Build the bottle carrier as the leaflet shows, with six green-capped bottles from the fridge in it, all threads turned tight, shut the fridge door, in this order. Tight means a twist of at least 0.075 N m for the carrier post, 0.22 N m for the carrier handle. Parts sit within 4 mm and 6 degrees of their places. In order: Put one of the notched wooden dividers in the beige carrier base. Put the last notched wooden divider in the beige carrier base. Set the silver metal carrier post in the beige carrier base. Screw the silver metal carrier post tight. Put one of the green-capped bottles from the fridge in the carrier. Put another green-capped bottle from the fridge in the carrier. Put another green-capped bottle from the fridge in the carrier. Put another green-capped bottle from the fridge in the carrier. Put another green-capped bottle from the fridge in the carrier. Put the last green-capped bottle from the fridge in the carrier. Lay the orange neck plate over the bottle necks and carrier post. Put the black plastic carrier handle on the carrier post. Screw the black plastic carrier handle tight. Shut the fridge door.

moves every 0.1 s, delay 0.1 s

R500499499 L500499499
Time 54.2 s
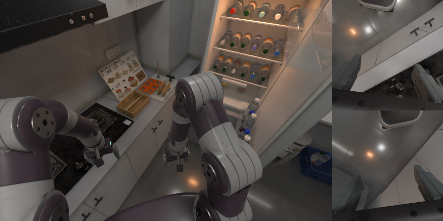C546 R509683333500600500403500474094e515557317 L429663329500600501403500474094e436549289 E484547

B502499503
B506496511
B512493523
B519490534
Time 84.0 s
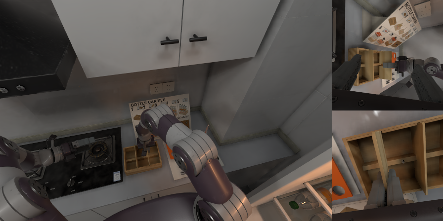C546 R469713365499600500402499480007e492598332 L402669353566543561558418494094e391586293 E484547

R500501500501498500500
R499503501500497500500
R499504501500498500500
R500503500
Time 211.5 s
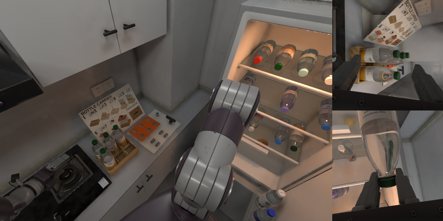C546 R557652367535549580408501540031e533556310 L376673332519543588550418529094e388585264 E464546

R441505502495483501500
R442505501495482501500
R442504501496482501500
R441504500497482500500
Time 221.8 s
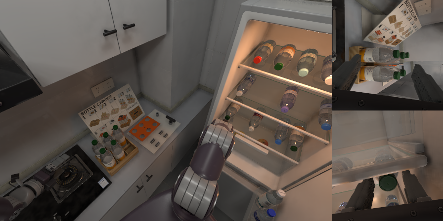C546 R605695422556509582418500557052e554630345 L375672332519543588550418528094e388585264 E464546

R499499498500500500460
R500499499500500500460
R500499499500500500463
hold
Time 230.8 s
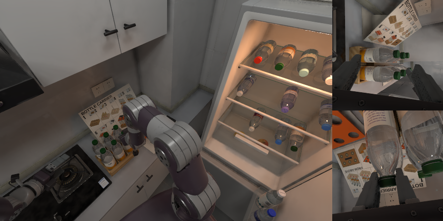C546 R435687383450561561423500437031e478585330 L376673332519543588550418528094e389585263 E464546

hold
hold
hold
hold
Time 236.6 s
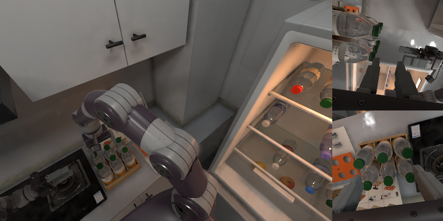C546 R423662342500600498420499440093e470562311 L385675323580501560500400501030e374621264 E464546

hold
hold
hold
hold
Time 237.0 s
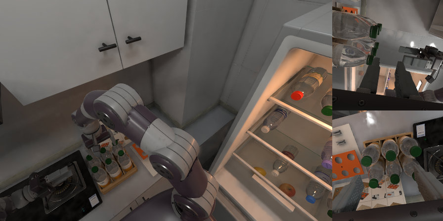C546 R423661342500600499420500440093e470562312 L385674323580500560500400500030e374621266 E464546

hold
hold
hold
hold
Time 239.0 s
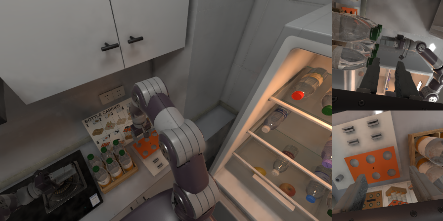C546 R466687374500600499421499438077e487574338 L388675326580500560500400500030e377620268 E464546

R531535520
R531535520501499500495
R529534519501498499500
R526530517501498499497
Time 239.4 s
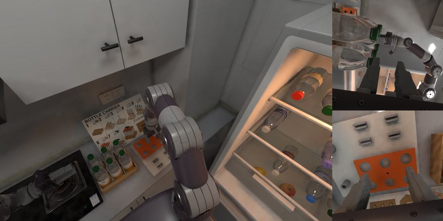C546 R479703382499600499423499437065e493586348 L388675326580500560500400500030e377620268 E464546

R521523513
R515517509
R508509504
R502502501501499500500
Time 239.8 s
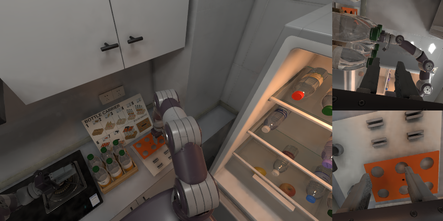C546 R488714388500600499424499435062e498596353 L388675326580500560500400500030e376620268 E464546

hold
hold
hold
hold
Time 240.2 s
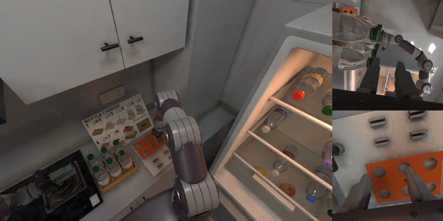C546 R489715389500600500424500435062e498597353 L388675326580500560500400500030e377620268 E464546

R500499499
R500499498
hold
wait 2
R497508502
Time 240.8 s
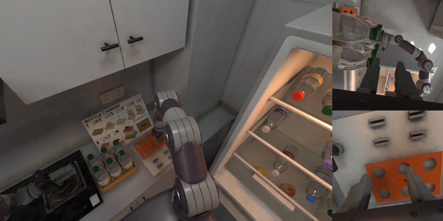C546 R489715388500600500424500435062e498597353 L388675326580500560500400500030e377620268 E464546

R493519506
R490527509
R489529510
R491526507501501501500
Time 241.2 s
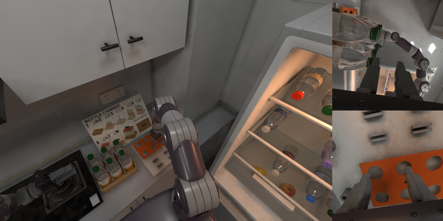C546 R485724391500600499424500435062e496605355 L388675326580500560500400500030e377620268 E464546

R494521504
R497517502
R499515501
R500514500
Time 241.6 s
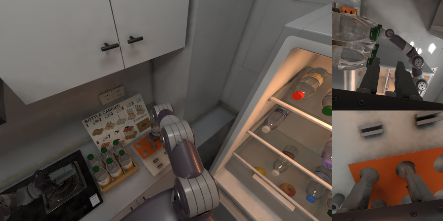C546 R483733393500600500424500435062e495616356 L388675326580500560500400500030e377620268 E464546

R500512500
R500507500
hold
hold
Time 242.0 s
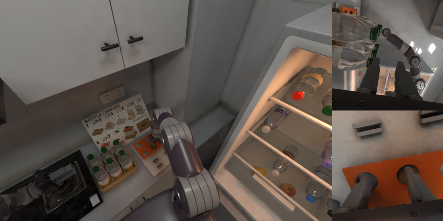C546 R483738393500600500424500435062e495622356 L388675326580500560500400500030e377620268 E464546

R501499499500500500460
R501499499500500500460
R500499499500500500460
R500499499501500500490
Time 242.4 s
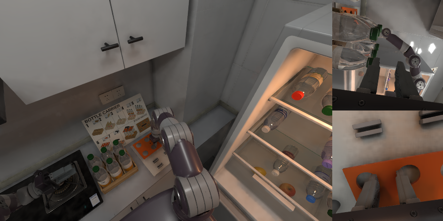C546 R483738393500600500424500435032e495622356 L388675326580500560500400500030e377620268 E464546

R500499499501500500490
R501499499500500500490
hold
hold
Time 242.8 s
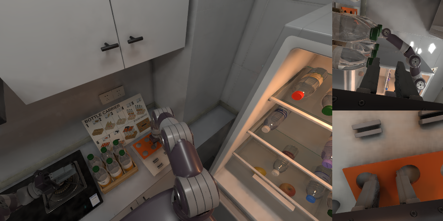C546 R483738393500600500424500435032e495621356 L388675326580500560500400500030e377620268 E464546

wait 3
R500486499
R500471498
R499457494
R497450489500501500500
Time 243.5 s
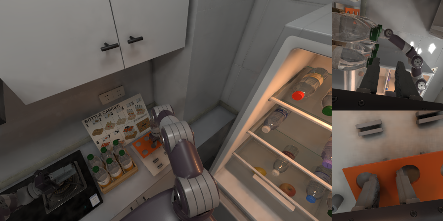C546 R483732393500600501424500435032e495615355 L388675326580500560500400500030e377620268 E464546

R496446487
R496445486499502500500
R496445486
R496445486499501500500
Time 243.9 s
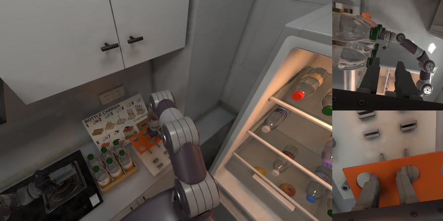C546 R481710389500600501423501437032e494594351 L388675326580500560500400500030e377620268 E464546

R496446486499502500500
R494447485
R485453479499501500500
R476463473499501500500
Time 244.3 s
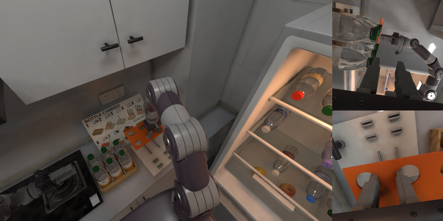C546 R478687383500600501421500438032e495574342 L388675326580500560500400500030e377620268 E464546

R466478468
R460490466
R457497465
R457500465
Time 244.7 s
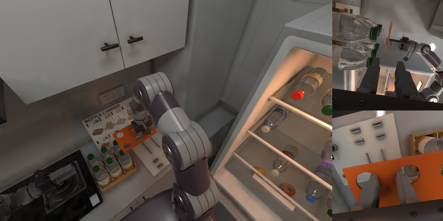C546 R465676371500600501421501439032e488566331 L388675326580500560500400500030e377620269 E464546

R457501465
R457500465
R459500466
R462500469
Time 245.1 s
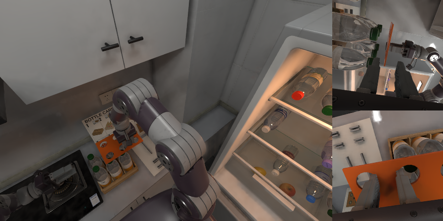C546 R446677356501600501421501439032e478566323 L388675326580500560500400500030e377620268 E464546

R469499475
R479499482
R490499491
R498500497
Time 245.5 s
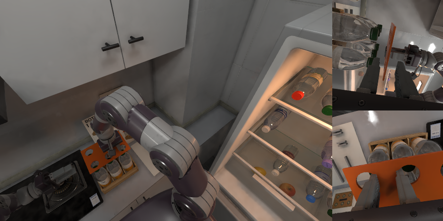C546 R432677346500600500421501439032e471568318 L388675326580500560500400500030e377620269 E464546

hold
hold
hold
hold
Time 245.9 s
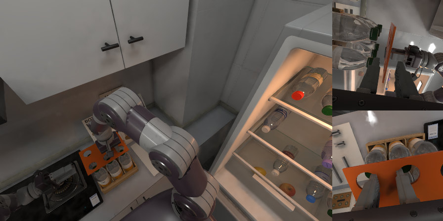C546 R431677345500600500421500439032e470568317 L388675326580500560500400500030e377620268 E464546

L510499504500499500500
L520498508
L522497510
L520498510
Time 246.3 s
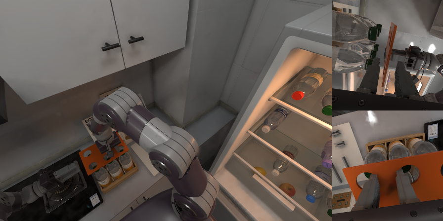C546 R431677345500600500421500439032e470568317 L393675328579500561500400500030e379619270 E464546

L518498511
L516499511
L515499510
L513499509
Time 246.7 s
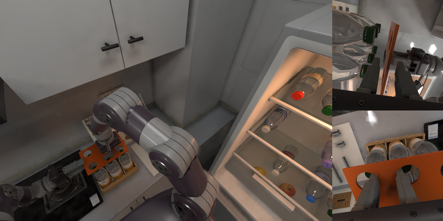C546 R431677345500600500421500439032e470568317 L400675333579500561500400500030e382617274 E464546

L509499505
hold
hold
L501499499500499500470
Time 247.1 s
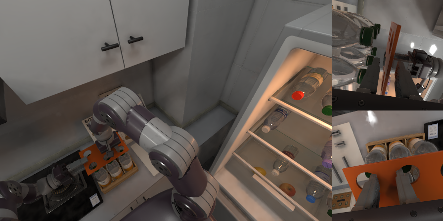C546 R431677345500600500421500439032e470568317 L403675335579500561500400500030e384616276 E464546

hold
L501499499500500500500
hold
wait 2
R501499500501500500530
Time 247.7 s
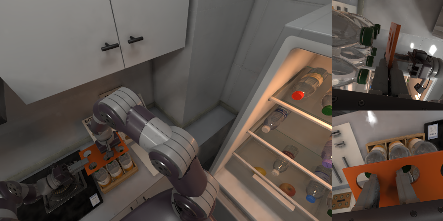C546 R431677345500600500421500439032e470568317 L403675335579500561500400500008e384616276 E464546

hold
hold
R502499499
R502493499
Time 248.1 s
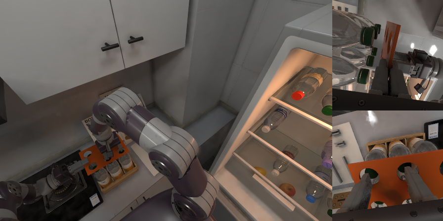C546 R431677345500600500421501439062e470568317 L403675335579500561500400500008e384616276 E464546

R501481499
R496473497500500500516
R487470494500501500500
R482473493500501500530
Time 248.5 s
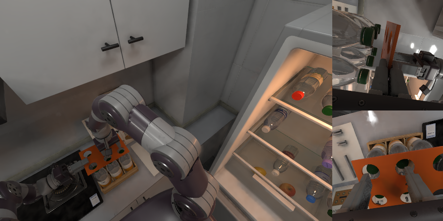C546 R430671345500600501421500439064e472564315 L403675335579500561500400500008e384616276 E464546

R482479493
R488486495
hold
R501499499
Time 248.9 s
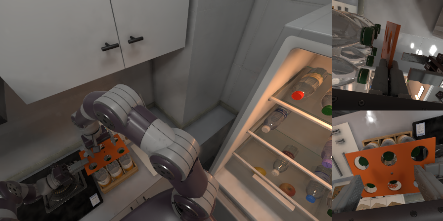C546 R423661343500600501420501440094e471562312 L403675335579500561500400500008e384616276 E464546

hold
hold
hold
hold
R502499500
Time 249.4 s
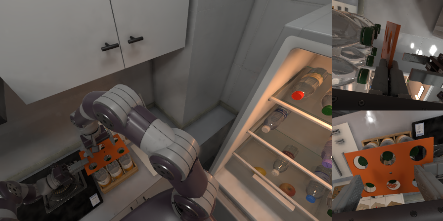C546 R423661342500600501420501440094e471562312 L403675335579500561500400500008e384616276 E464546

hold
hold
hold
L502505500502500498500
L502511501504500497500
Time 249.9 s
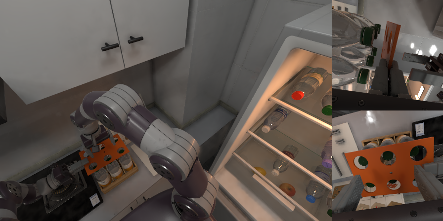C546 R423661342500600501420500440094e471562312 L403675335579500561500400500008e384616276 E464546

L502514502504500496500
L502513502503500497500
L502511500502500498500
L501508499
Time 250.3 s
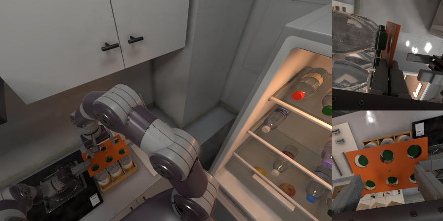C546 R423661342500600501420500440094e471562312 L403681336579493561495400495008e384626277 E464546

L501504499
hold
hold
L501501500
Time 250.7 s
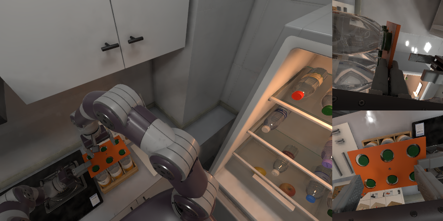C546 R423661342500600501420501440094e471562312 L403683336579492561495400495008e385629277 E464546

L501502500501499500500
L501503500
L502504500
L502505500
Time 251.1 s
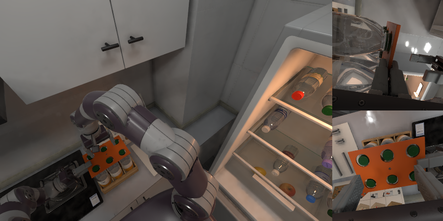C546 R423661342500600501420500440094e471562312 L403685336579492561495400494005e385631276 E464546

L501505500
hold
hold
hold
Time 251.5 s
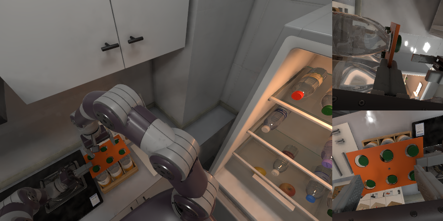C546 R423661342500600501420501440094e471562312 L403686336579491561493400493004e385634276 E464546

L502503500
L502505500
L501507500
L501507500
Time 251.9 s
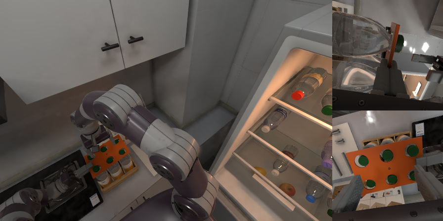C546 R423661343500600501420501440094e471562313 L403687336578489561492401493004e385636276 E464546

L501506500
L501504500
hold
hold
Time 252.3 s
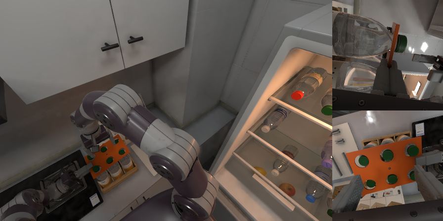C546 R423661343500600501420500440094e471562313 L403689336578488561491401492005e386638276 E464546

L501498500
L501493500
L501490500
L502489500
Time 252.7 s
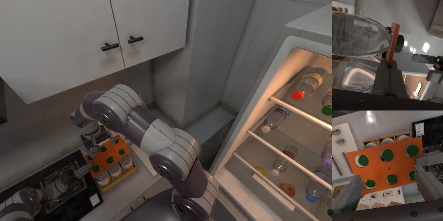C546 R423661343500600501420501440094e471562312 L403687336579491561493400493004e385635276 E464546

L502492500
hold
hold
L501497500499500501500
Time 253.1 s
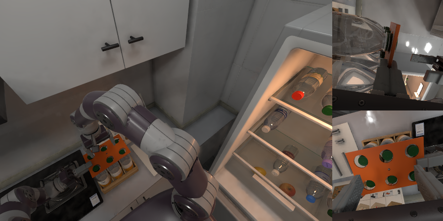C546 R423661342500600501420501440094e471562312 L403685336579492561495400494004e385631276 E464546

L501496499497500503500
L501497499497500503500
L501498499498500502500
L501500500
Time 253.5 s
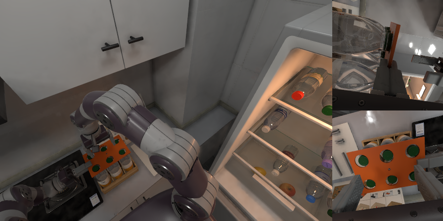C546 R423661342500600501420501440094e471562312 L403684336579497562498400498004e384627277 E464546

L501503500
L501506500
L501506500
L502505499499500503500
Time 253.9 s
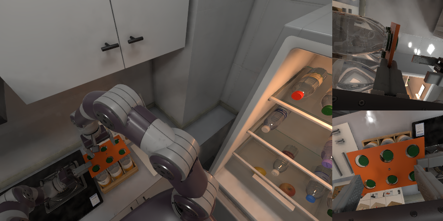C546 R423661342500600501420501440094e471562312 L403685336579496561497400497004e384629277 E464546

hold
hold
L501502500
L501501500
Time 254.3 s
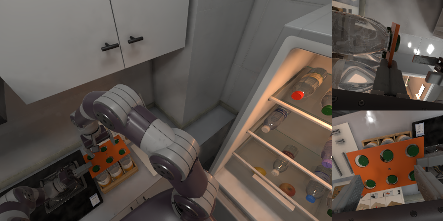C546 R423661343500600501420501440094e471562313 L403686336579495562497400497005e384630276 E464546

L501499500
L501496500
L501494500
L502493500
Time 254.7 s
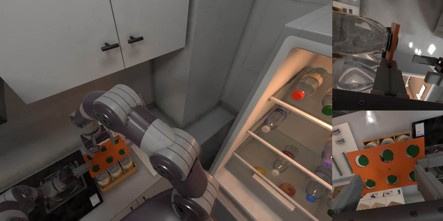C546 R423661342500600501420501440094e471562312 L403685336579497561498400498004e384628277 E464546

hold
L501497499
L501498499
hold
